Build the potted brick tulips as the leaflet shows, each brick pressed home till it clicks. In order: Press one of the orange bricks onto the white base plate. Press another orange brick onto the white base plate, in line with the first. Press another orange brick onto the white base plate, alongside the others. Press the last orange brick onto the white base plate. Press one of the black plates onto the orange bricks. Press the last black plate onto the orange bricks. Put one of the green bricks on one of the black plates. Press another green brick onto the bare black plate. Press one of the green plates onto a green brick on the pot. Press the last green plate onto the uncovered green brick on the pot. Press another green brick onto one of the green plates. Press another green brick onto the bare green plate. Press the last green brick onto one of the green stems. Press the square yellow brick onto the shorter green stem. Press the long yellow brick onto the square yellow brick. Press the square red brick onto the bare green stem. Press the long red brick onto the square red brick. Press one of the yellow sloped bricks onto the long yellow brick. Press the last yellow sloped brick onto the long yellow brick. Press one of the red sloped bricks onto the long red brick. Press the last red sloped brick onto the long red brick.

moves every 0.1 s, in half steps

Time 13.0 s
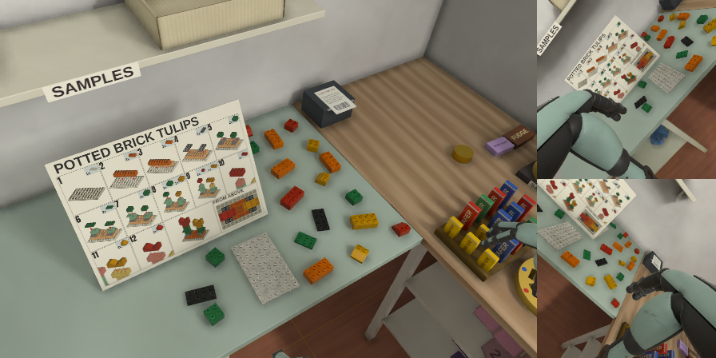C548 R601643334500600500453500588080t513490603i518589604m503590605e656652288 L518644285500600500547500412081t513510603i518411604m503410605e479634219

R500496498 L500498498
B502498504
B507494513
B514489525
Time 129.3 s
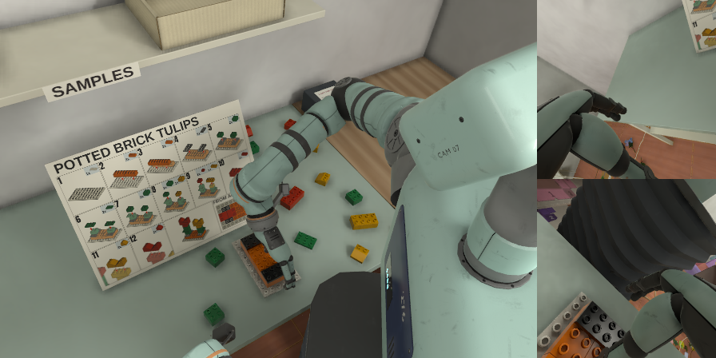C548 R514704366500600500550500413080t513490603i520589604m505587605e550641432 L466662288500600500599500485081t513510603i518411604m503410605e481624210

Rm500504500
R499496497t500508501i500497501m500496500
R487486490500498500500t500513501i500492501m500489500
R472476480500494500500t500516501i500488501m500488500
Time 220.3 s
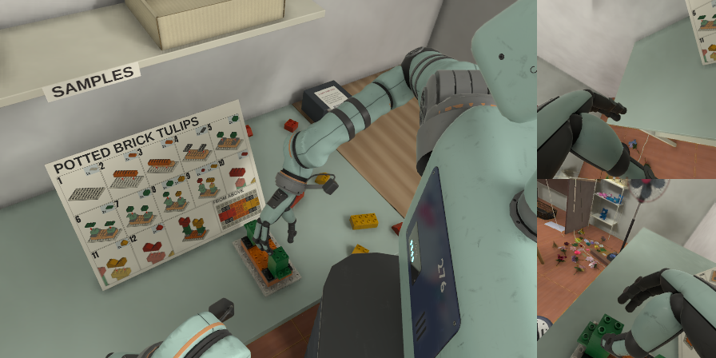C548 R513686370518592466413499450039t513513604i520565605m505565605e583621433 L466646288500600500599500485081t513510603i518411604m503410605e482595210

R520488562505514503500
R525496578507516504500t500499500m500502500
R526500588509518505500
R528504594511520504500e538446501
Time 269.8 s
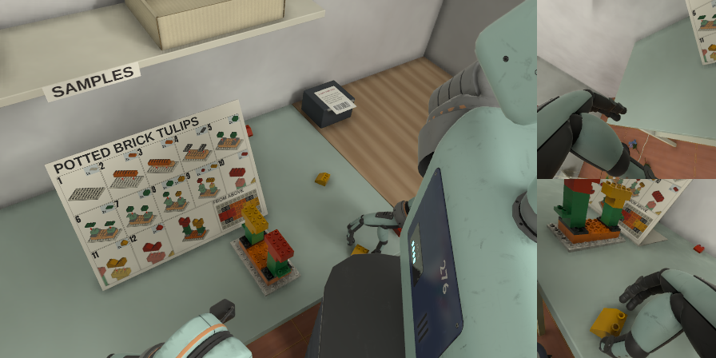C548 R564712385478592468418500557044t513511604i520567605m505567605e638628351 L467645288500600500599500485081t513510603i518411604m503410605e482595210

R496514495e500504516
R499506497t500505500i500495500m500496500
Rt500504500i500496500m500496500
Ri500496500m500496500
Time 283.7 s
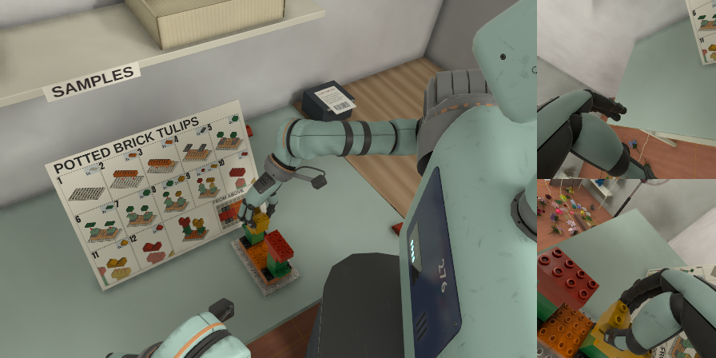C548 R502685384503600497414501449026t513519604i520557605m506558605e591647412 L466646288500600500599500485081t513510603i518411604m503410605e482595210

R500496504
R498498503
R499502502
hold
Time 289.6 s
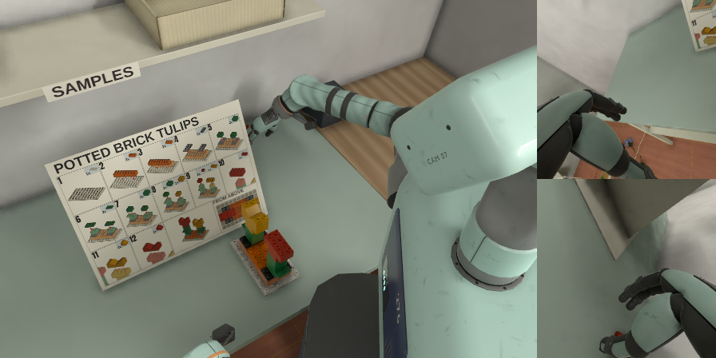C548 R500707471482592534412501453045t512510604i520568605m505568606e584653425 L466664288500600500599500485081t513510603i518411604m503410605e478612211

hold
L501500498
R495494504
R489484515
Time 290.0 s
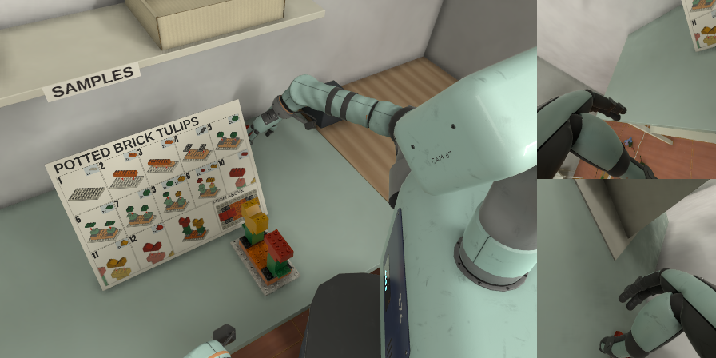C548 R500707471482592534412500453045t512510604i520568605m505568606e583653425 L466664288500600500599499485081t513510603i518411604m503410605e478612211

R480482528501500503500
R474490538
R472498542
R474506538
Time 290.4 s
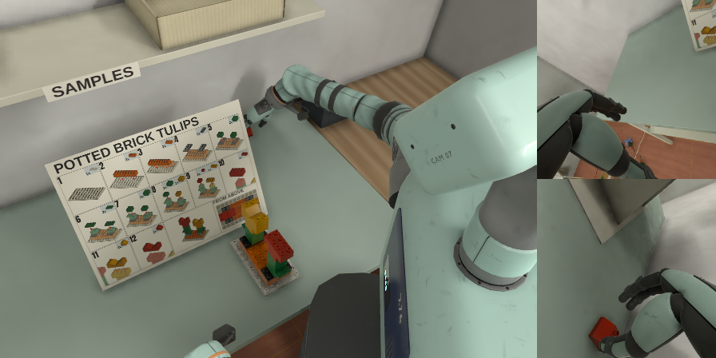C548 R495706480481592534412499452045t512510604i520568605m505568606e573652428 L466664288500600500599499485081t513510603i518411604m503410605e478612211

R482506524
R493500508
hold
hold
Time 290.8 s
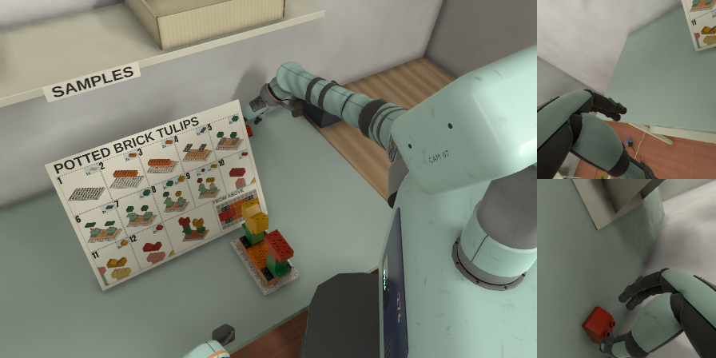C548 R492707483481592534412500453045t512510604i520568605m505568606e567652428 L466664288501600500599499485081t513510603i518411604m503410605e478612211

hold
R499506502
R496516507501502498500
R496524507
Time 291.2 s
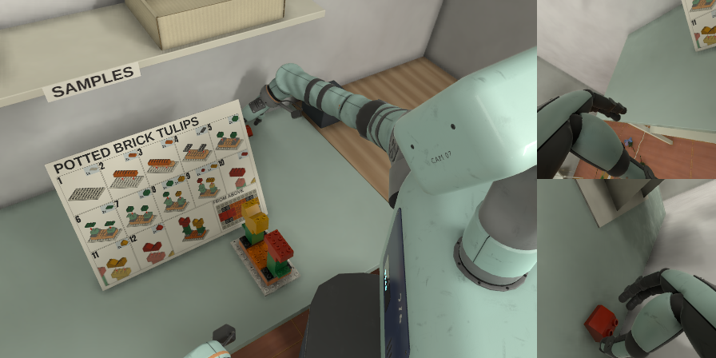C548 R492709484482592534412500453045t512510604i520568605m505568606e565652428 L466664288501600500599499485081t513510603i518411604m503410605e478612211

R496526507t500504500i500497500m500497500
R497520505t500506500i500495500m500494500
R499512502i500495500
R502504501t500505500i500494500m500494500
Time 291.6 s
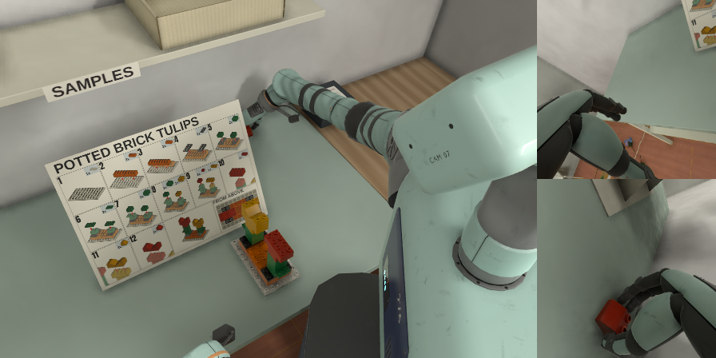C548 R490714485482592534412500453036t512515604i520564606m505563606e559653427 L466664288501600500599499485081t513510603i518411604m503410605e478612211

Rt500504500i500494500m500494500
Rt500504500i500494500m500494500
Rt500504500i500494500m500494500
Ri499497499m500497499
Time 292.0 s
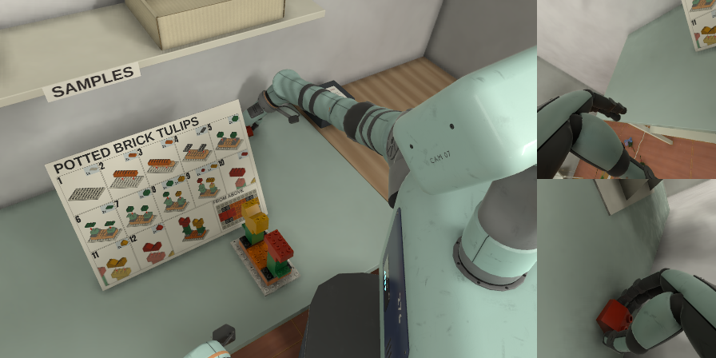C548 R491715486482592535412500453029t512517605i521558606m505558606e559653427 L466664288501600500599499485081t513510603i518411604m503410605e478612211

Rt501515497i499494498m500493497
Rt503525492i498490497m499490495
Rt503528491i498488497m499488495
R502492497t503528490i498486496m499486495
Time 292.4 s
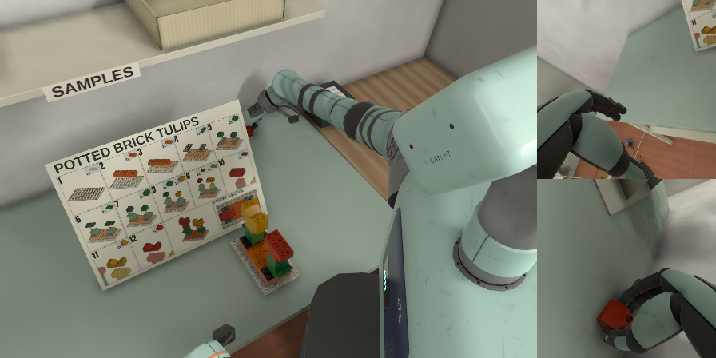C548 R491715486482592535412500453026t513519604i520558605m505557605e559653427 L466664288501600500599499485081t513510603i518411604m503410605e478612211

R504476493t502527491
R509460489
R521456471
R534462448
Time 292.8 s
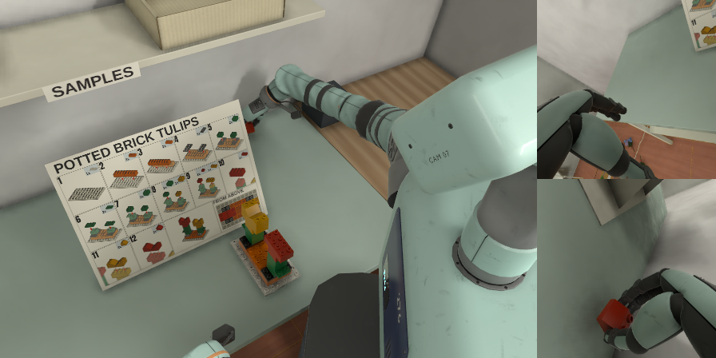C548 R493708483482592535411501454026t513519604i520558605m505557606e568653428 L466664288501600500599499485081t513510603i518411604m503410605e478612211

R544470431
R549476422
R551486418
R551492421
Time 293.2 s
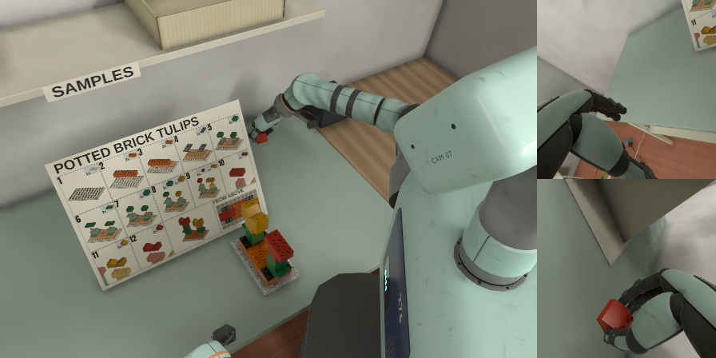C548 R501704469482592535411501454026t513519604i520558605m505557606e590651424 L467664288501600500599499485081t513510603i518411604m503410605e478612211

R550498423
R546502427
R538508441
R529512457
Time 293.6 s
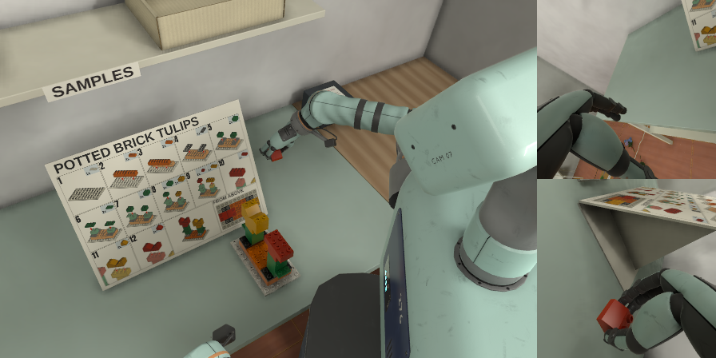C548 R512704451482592535411501454026t513519604i520558605m505557606e604650418 L466664288501600500599499485081t513510603i518411604m503410605e478612211

R515508477
R505500491
hold
hold
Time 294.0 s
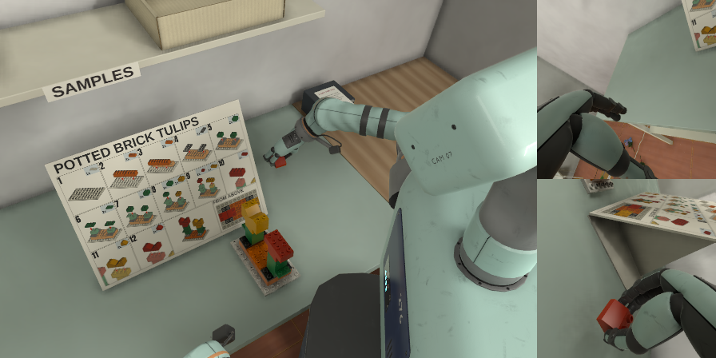C548 R514706448482592535412500453026t513519604i520558605m505557606e606651416 L466664288501600500599499485081t513510603i518411604m503410605e478612211

hold
R503490499e502484505 L502488497e503490499
R501476498e504460514 L502474497501500503500e505474498
R501462498501500503500e504444518 L503462499e509462500
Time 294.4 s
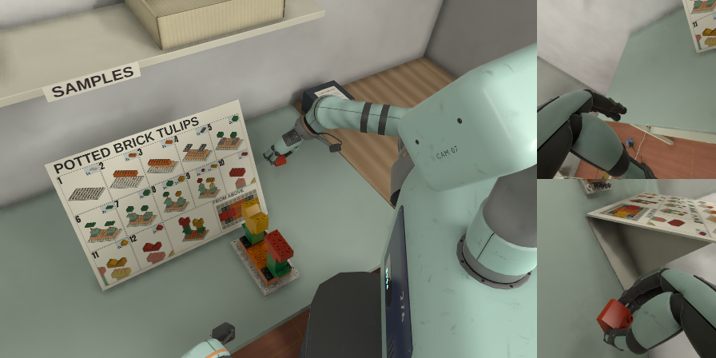C548 R514703448482592535412500453026t513519604i520558605m505557606e606646417 L466661288500600500599500485081t513510603i518411604m503410605e478609211

R503452499e504436518 L503452499e510454499
R503442499e503432520 L504444497e510448499
R502450497t501527491e501440514 L502452497e510454499
R499456497e499446511 L501458498e510458499
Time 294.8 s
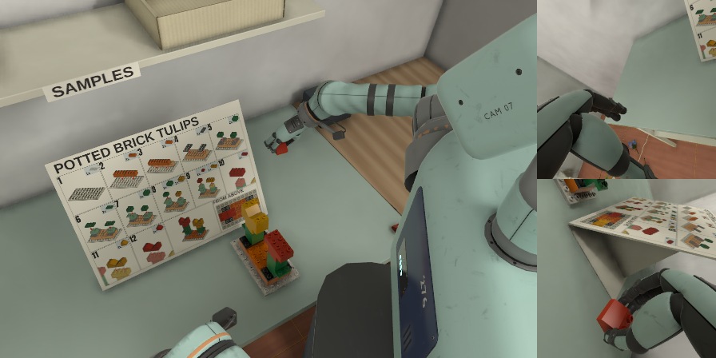C548 R514693448481592535412500453026t512519604i520558605m505557606e607632421 L467650288499600500599501485081t513510603i518411604m503410605e480599211

R499456497e500448509 L501458498e510458499
R501456498e500448509 L501458498e508458498
R502458497e500450509 L501458498e507460499
R504458497e500450509 L502460497e507462499
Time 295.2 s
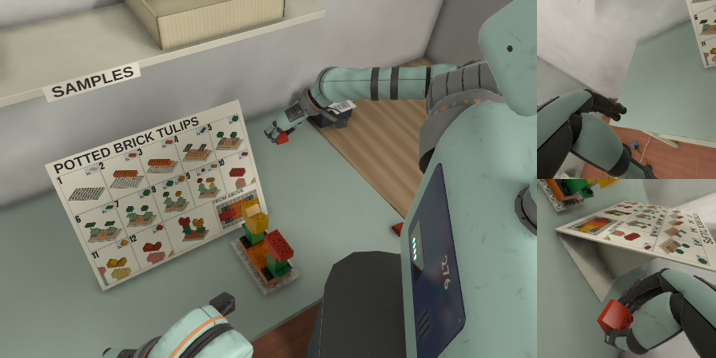C548 R514683448481592535412500453026t511519604i520557605m505557606e607620423 L466641288499600500599500485081t513510603i518411604m503410605e482589210

R503458499e498452508 L502462497e505464498
R501460498e498452508 L501462498e505464498
R501462498501500498500e495450509 L501462498501500498500e504466500
R502468497e493454508 L501470498e505470498
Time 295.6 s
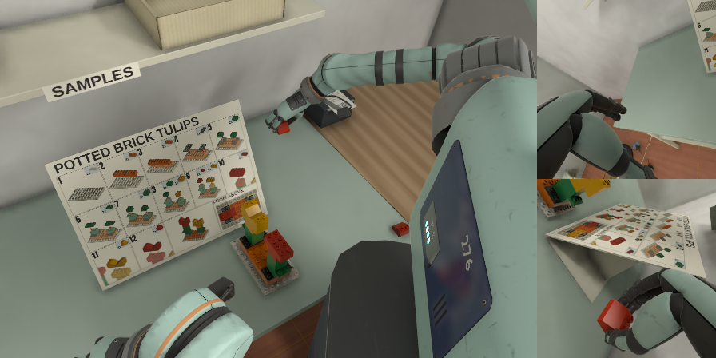C548 R514675448482592535412500453026t511519604i520557605m505557606e607609425 L466633288500600500599500485081t513510603i518411604m503410605e483581210

R501480498e494464506 L501482498e504482500
R501492498e494480506
hold
hold
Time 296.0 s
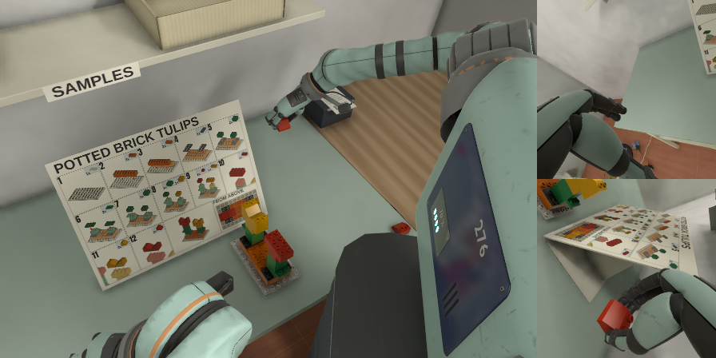C548 R514673448482592535412500453026t511519604i520557605m505557606e606604426 L466631289500600500599500485081t513510603i518411604m503410605e484579210

hold
hold
R501484478 L502496497
R500476454500498500500
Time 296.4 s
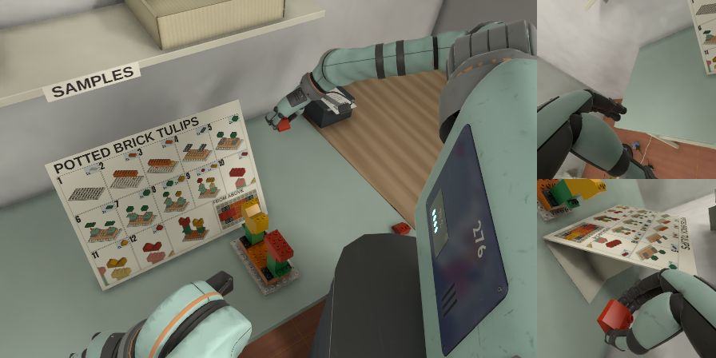C548 R514672447482592535412500453026t511519604i520557605m505557606e607603426 L466631289500600500599500485081t513510603i518411604m503410605e484579210

R501478432
R501486413500498500500e521520479
R500492402498496499500e520540468
R501494395
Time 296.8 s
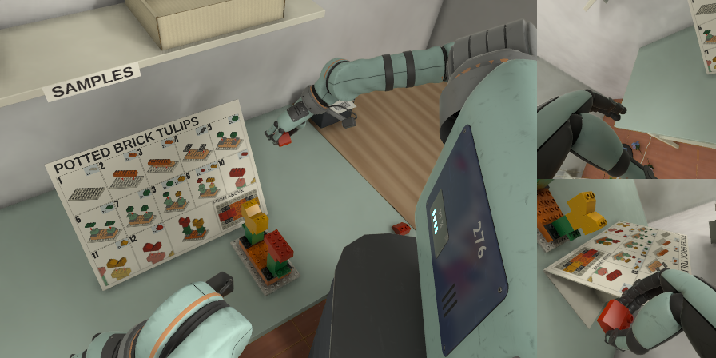C548 R514670432482592535412501452026t511519604i520557605m505557606e611607422 L466631288500600500599500485081t513510603i518411604m503410605e484579210

R500496394500498500500
R500500394500496500500
R501502395
R501504395498496499500e500560443
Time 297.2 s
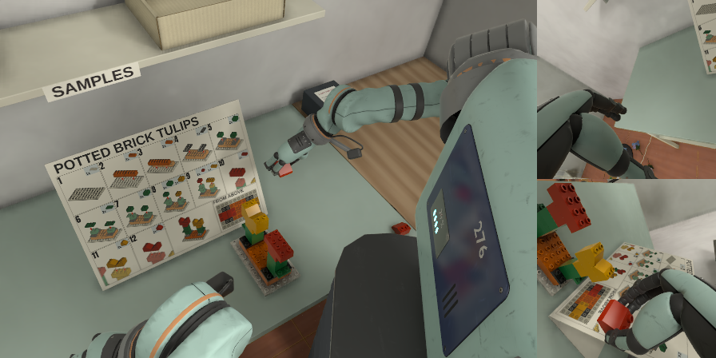C548 R514670405481592535413501450026t511519604i520557605m505557606e613620411 L466631288500600500599500485081t513510603i518411604m503410605e484579210

R499506396
R499508396500496500500
R501510400
R502514407499496497500
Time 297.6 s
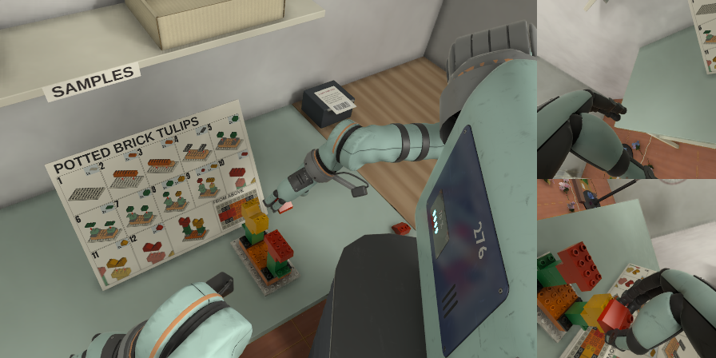C548 R514673383481592534415502448026t511519604i520557605m505557606e612633396 L466631288500600500599500485081t513510603i518411604m503410605e484579210

R500516422
R500518443
R501510469
hold
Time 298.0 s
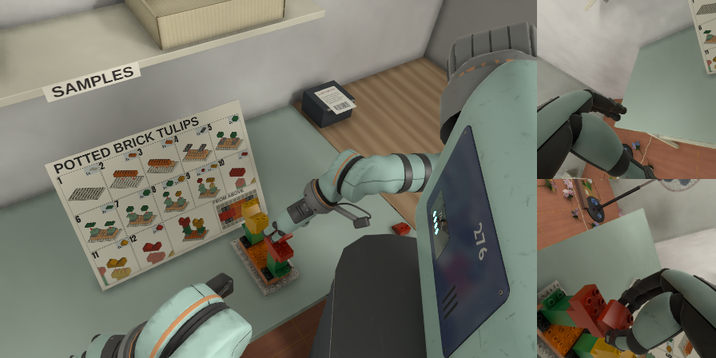C548 R514676370481592534415502447026t511519604i520557605m505557606e611638386 L466631288500600500599500485081t513510603i518411604m503410605e484579210

R502498501t504527491m500486494
hold
hold
hold
